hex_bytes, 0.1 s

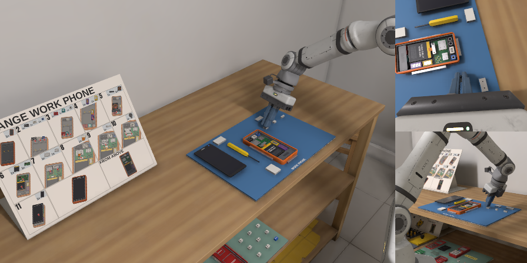R 240 743 1107, -38 88 -29, -61 0 80, 4. Camera 775, 0 58 82, 100 0 0

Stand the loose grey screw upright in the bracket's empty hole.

800800800800800800F31
